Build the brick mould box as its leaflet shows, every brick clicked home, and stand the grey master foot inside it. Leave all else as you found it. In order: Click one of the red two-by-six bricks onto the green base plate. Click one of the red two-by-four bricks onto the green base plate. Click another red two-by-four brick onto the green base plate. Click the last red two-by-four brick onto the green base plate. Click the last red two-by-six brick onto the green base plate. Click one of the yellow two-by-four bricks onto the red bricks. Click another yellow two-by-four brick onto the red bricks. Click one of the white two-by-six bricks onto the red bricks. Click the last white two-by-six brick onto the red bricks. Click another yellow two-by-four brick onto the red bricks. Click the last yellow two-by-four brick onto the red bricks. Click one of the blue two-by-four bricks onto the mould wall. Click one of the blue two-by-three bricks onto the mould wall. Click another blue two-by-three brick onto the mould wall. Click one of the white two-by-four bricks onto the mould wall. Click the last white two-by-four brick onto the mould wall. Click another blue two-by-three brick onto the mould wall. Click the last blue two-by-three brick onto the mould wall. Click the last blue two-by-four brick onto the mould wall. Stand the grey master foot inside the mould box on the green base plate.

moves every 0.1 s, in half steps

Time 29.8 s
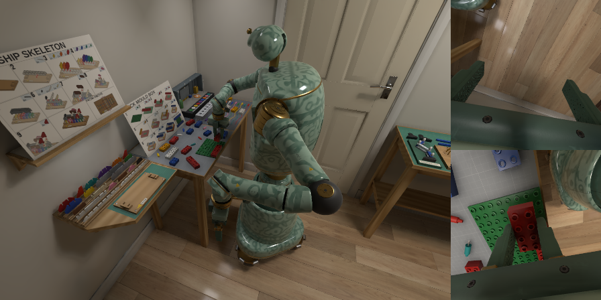C537 R491684519499600500593501464031e512634589 L499680370500600500484500401110e568615349

R522514498
R506504499
hold
R502500499
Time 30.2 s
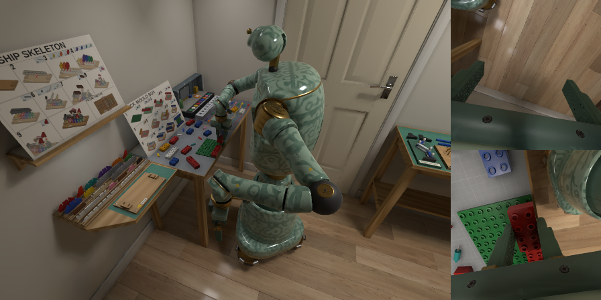C537 R495687519500600500594500467031e513636589 L499680370500600500484500401110e568615349

R502502499
R501508502
R502516503498498501500
R501526502
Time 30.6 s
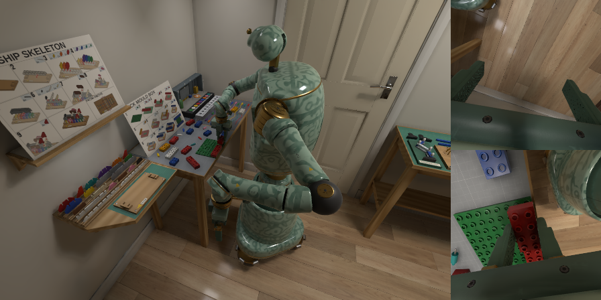C537 R495690519500600499595500468031e514637590 L499680370500600500484500401110e568615349

R498532501501500502500
R499524498
R501514497
R501508497
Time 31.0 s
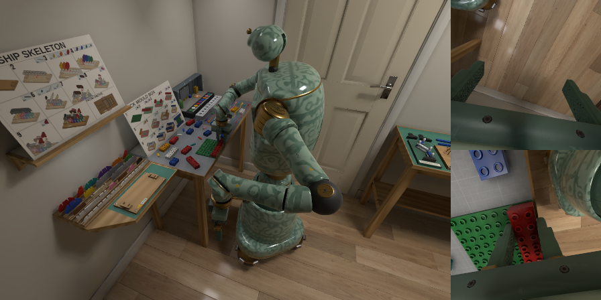C537 R495694519499600500595500467031e516640589 L499680370500600500484500401110e568615349

R500506500
R500512500
R500518500
R500524500
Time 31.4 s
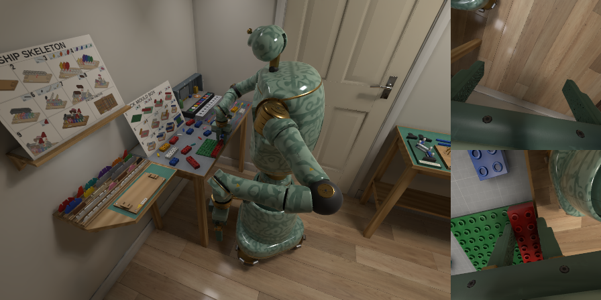C537 R495695519499600500595501467031e517641589 L499680370500600500484500401110e568615349

R500524500
R500524500
R501520502
R501508502
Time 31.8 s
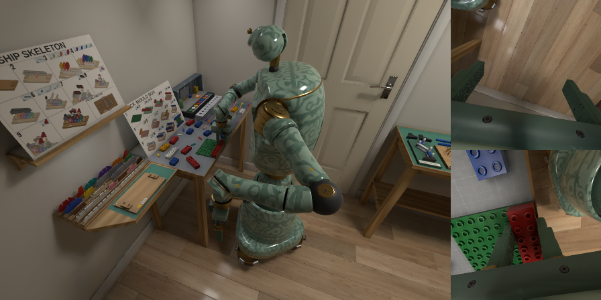C537 R495696519499600500595500468031e517641588 L499681370500600500484500401110e568615349

R501500502
R501498502
hold
hold
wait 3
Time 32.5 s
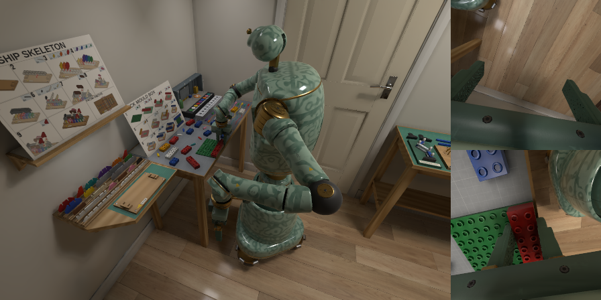C537 R495696519500600500595500468031e517641589 L499680370500600500484500401110e568615349

R500498500500500500510
hold
hold
hold
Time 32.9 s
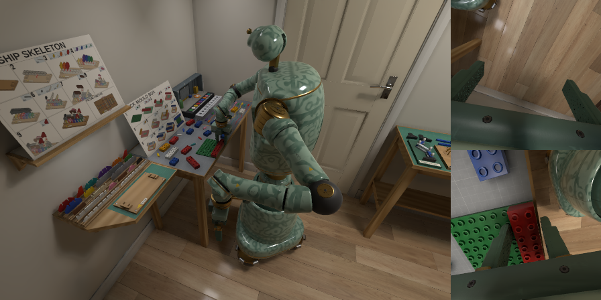C537 R495695519500600500595500468041e517641589 L499680370500600500484500401110e568615349

R500484500
R499458498
R472446503500500500505
R426454509e470470492
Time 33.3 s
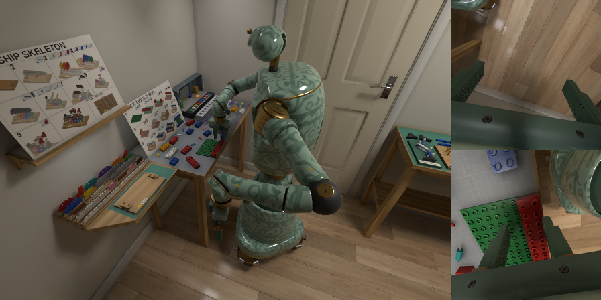C537 R492688519499600500595501467046e513636589 L499680370500600500484500401110e568615349

R390470514e468480482
R373486517500498500500e468488473
R370496516e466494462
R368500516e463496452
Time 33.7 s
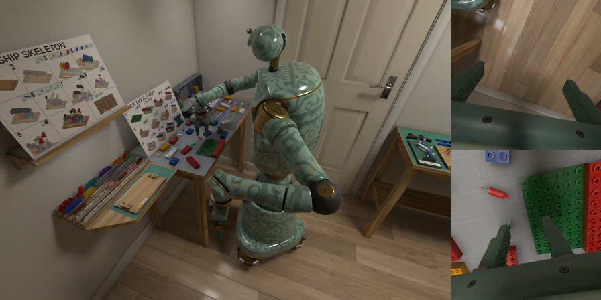C537 R466684522501600500595499468046e506633583 L499680370500600500484500401110e568615349

R368500516e458494446
R367500518499498503500e457490435
R369500517e454486423
R379502516
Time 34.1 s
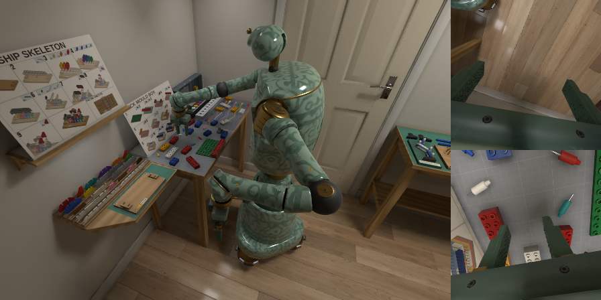C537 R434685526501600499595498469046e496630568 L499680370500600500484500401110e568615349

R403510513
R440522508
R471526506
R489516504
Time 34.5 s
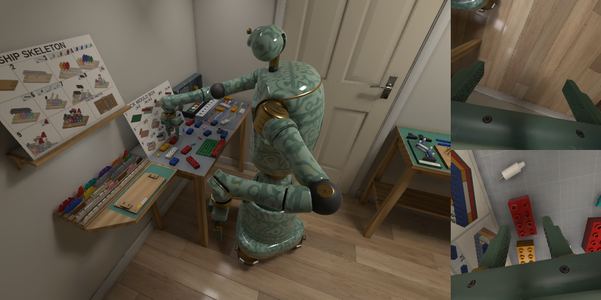C537 R422689528501600499595499469046e490627554 L499680370500600500484500401110e568615349

hold
hold
hold
R500508500
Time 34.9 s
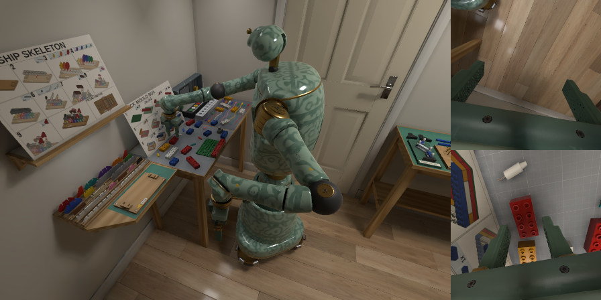C537 R422689528500600500595500469046e490627553 L499680370500600500484500401110e568615349

R500518500
R500526500
R501530502
R501526502
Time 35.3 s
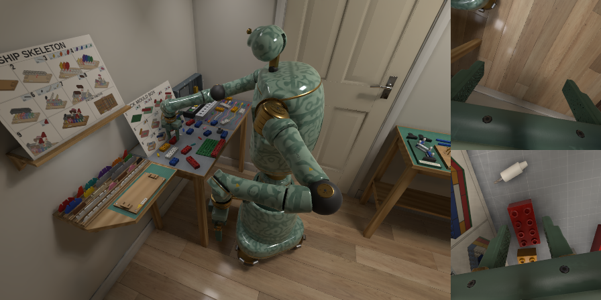C537 R422695528500600500595500469046e490628551 L499680370500600500484500401110e568615349

R500516500
R500506500
hold
hold
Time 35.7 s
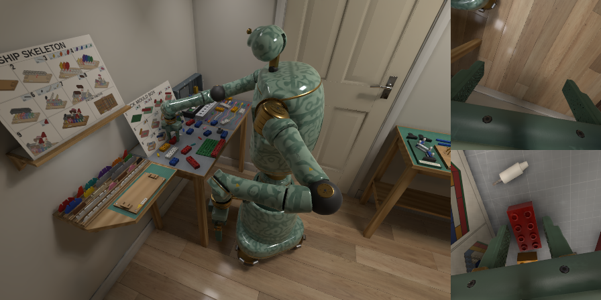C537 R422697528500600500595500469046e490629550 L499680370500600500484500401110e568615349

R500500500500500500460
R500500500500500500460
R500498500500500500460
hold
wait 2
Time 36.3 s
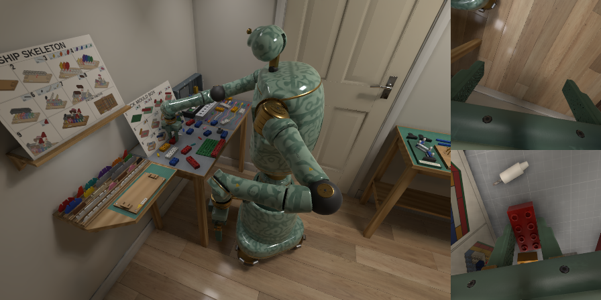C537 R422697528500600500595500469031e490629550 L499680370500600500484500401110e568615349

R507474496
R517448490500494500500
R541438476500472500500
R567444460500450500500
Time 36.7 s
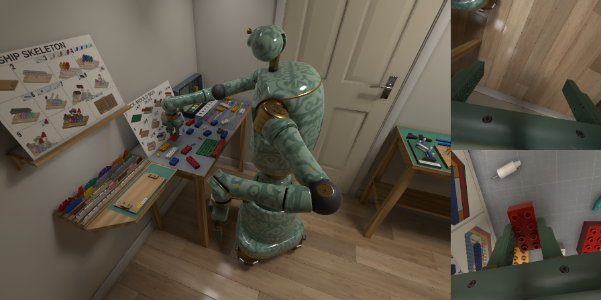C537 R426688525499600500598501478031e492629557 L499680370500600500484500401110e568615349

R580464455501438497500
R579482453501434497500e514510531
R573494454501432497500
R571500458501434497500
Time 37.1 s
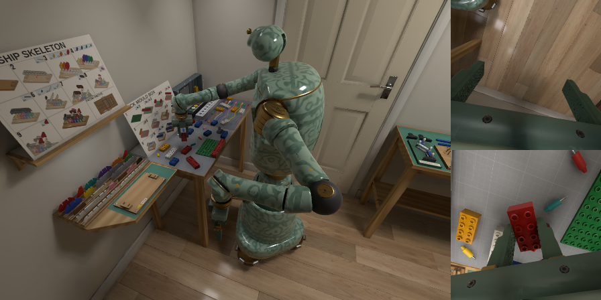C537 R440682516499600500598501520031e495632565 L499680370500600500484500401110e568615349

R571500458501434497500
R569500459501432497500
R572502457499432498500
R574504456499434498500
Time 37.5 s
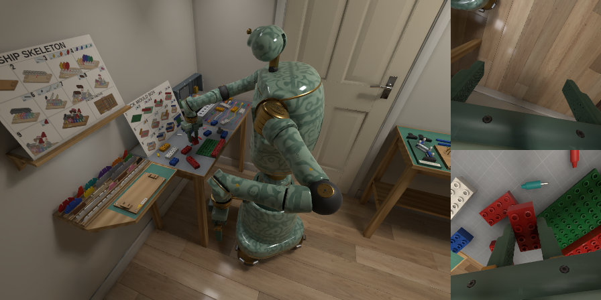C537 R457682506500600500572500570031e498636567 L499680370500600500484500401110e568615349

R576506455500436500500
R575512453500442500500e510526482
R559518463501458497500e512528481
R536520479501476497500
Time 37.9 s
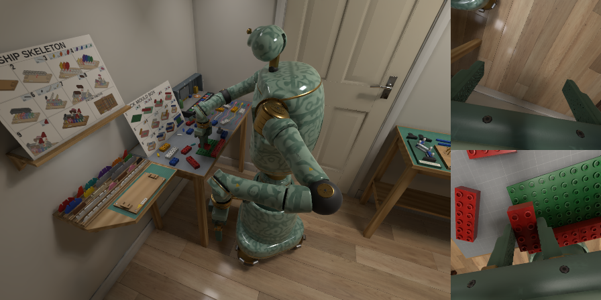C537 R472684498499600500539500592031e500641564 L499680370500600500484500401110e568615349

R517514490500490500500
hold
hold
hold
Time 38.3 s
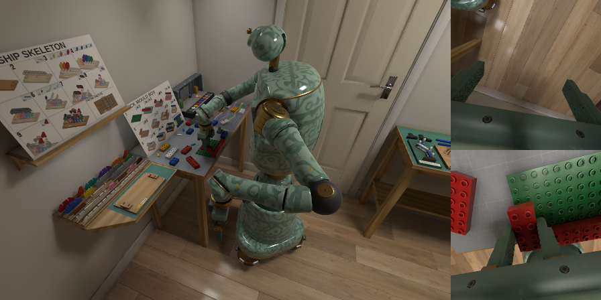C537 R475687496500600500533500594031e501642563 L499680370500600500484500401110e568615349

R497500502499500498500
R496500505
R496506505
R498516504
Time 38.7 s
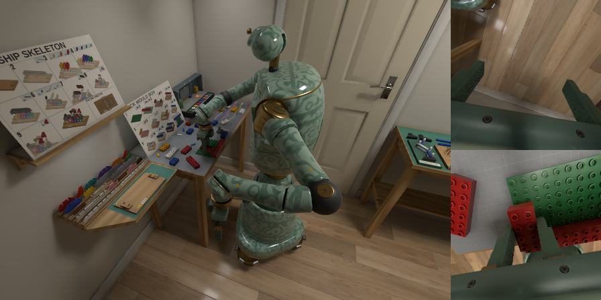C537 R474687496501600500533500595031e501643563 L499680370500600500484500401110e568615349

R500526500
R503530498
R503524498
R503516501
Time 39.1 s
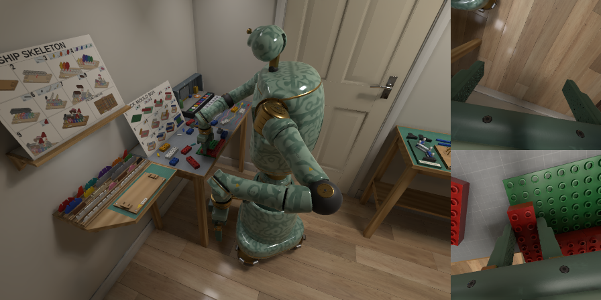C537 R474693496501600500533500595031e503646562 L499680370500600500484500401110e568615349

R503508501
R500506500
R500510500
R500516500
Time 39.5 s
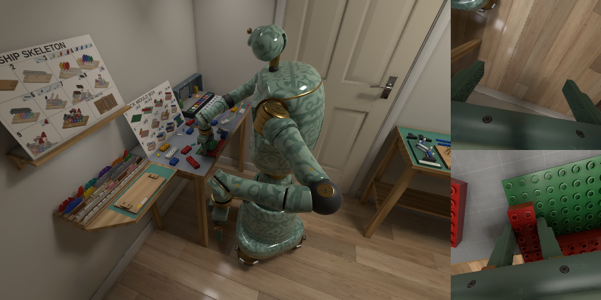C537 R474694496501600500533500594031e504647562 L499680370500600500484500401110e568615349

R501522502
R501524502
hold
hold
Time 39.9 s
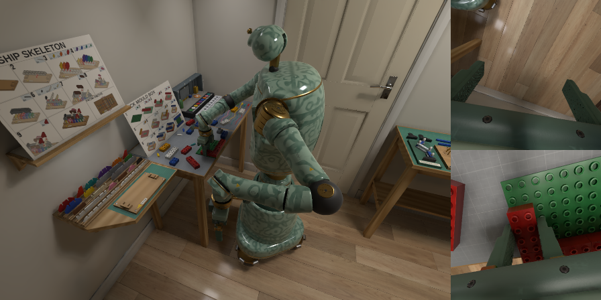C537 R474696496501600500532500595031e505648562 L499680370500600500484500401110e568615349

R502504499
R502496499
R503494501
hold
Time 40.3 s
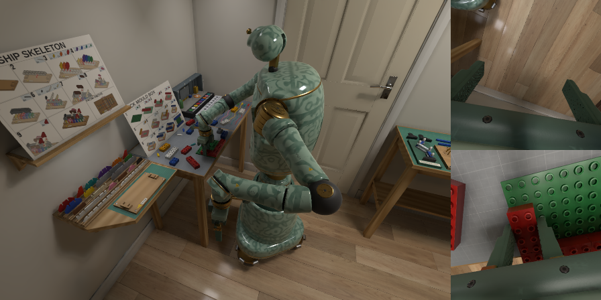C537 R474696496501600500533500594031e504647562 L499681370500600500484500401110e568615349

hold
hold
R500498500500500500510
hold
